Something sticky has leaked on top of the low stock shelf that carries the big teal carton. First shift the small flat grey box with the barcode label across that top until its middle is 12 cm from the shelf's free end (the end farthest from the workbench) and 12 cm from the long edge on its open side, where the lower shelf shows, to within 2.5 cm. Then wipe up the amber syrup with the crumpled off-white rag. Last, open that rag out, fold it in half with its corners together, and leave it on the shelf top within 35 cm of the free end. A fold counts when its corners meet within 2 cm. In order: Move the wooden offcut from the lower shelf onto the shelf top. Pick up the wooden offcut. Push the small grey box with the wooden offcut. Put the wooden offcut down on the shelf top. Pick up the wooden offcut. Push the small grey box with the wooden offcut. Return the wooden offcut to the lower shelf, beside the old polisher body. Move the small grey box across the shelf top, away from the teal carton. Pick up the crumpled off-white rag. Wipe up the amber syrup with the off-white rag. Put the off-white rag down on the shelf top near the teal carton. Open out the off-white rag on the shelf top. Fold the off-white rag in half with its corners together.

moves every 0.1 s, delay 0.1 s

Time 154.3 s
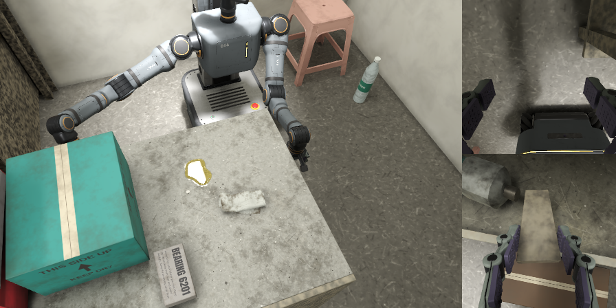C557 R382761386530580447412501452047e390746487 L566808433500600500406500467106e550778508

R496492531516506508500
R496493525512506506500
R498495516508504504500
R499497508
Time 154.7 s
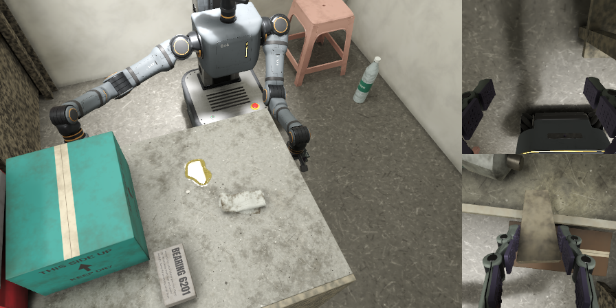C557 R380759396518590461409500459047e389744488 L566808433500600500406500467106e550778508

hold
R500499502
hold
hold
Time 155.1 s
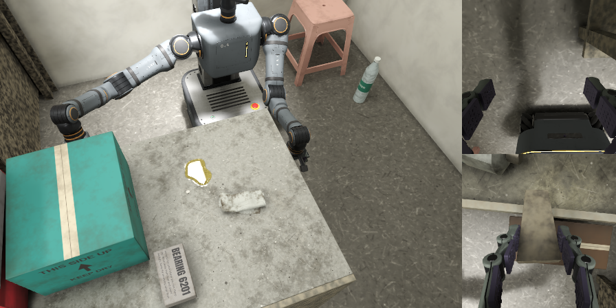C557 R380759397517591463409500460047e389744488 L566808433500600500406500467106e550778508

hold
R500496501 L501497500
R500492501e502495498 L501493500e501493499
R501486501e501488499 L501486500e501487500
